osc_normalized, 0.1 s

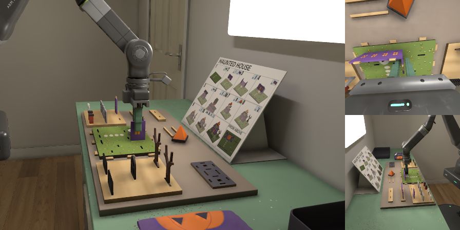R 522 -194 71, 0 0 -100, -17 -98 0, 16. Base. Camera 165 -1072 366, 46 85 -26, 88 -47 4

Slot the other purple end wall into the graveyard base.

[-0.001, 0.000, 0.073, 0.000, 0.000, 0.000, 0.72, 0.000, 0.000, 0.000]
